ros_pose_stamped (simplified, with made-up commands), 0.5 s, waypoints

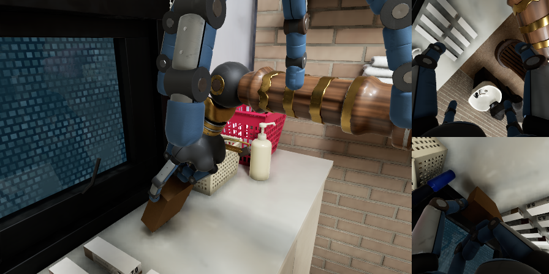R 894 84 1242, 51 -2 -86, 4 100 0, 100, tips 0 -53 183, -26 0 110, 1 67 184, 15 0 140. L 615 288 1519, 0 0 -100, 0 -100 0, 195, tips 0 110 179, 110 0 179, 0 -110 179, -110 0 179. Camera 522 516 1561, 52 -78 -34, -83 -55 0
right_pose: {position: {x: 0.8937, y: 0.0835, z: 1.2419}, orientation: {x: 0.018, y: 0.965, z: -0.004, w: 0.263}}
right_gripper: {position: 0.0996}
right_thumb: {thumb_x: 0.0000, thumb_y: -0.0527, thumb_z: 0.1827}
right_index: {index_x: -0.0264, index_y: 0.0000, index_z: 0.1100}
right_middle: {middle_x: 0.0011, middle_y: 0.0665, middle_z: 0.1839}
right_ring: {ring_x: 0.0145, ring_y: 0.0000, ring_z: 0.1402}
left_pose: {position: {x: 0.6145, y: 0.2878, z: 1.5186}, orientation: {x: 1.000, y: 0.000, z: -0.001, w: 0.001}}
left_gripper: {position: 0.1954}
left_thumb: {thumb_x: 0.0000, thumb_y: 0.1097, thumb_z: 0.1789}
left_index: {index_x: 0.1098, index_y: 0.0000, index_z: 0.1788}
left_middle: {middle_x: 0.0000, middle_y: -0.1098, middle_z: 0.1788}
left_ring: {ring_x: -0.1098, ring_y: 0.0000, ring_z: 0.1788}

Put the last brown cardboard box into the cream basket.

right_pose: {position: {x: 0.8654, y: -0.0537, z: 1.3621}, orientation: {x: 0.005, y: 0.974, z: -0.003, w: 0.226}}
right_gripper: {position: 0.0848}
right_thumb: {thumb_x: 0.0000, thumb_y: -0.0460, thumb_z: 0.1816}
right_index: {index_x: -0.0259, index_y: 0.0000, index_z: 0.1137}
right_middle: {middle_x: 0.0007, middle_y: 0.0564, middle_z: 0.1832}
right_ring: {ring_x: 0.0184, ring_y: 0.0000, ring_z: 0.1341}
left_pose: {position: {x: 0.6146, y: 0.2878, z: 1.5183}, orientation: {x: 1.000, y: 0.000, z: -0.001, w: 0.000}}
